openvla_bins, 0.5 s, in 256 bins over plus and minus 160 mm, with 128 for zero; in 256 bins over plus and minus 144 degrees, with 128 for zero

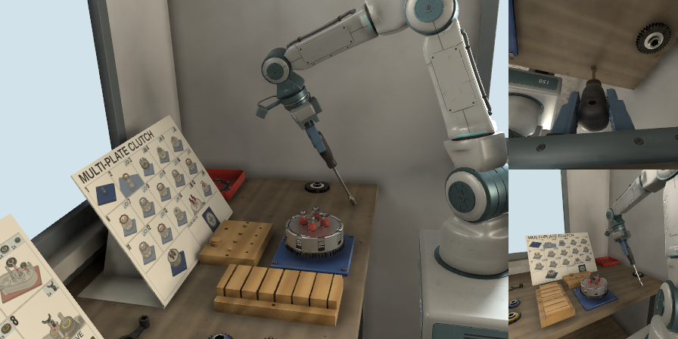R 160 -62 1284, 46 81 36, -13 -34 93, 32. Base. Camera 1402, -6 -93 -35

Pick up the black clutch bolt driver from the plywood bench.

133 125 128 128 128 127 50 128 128 128
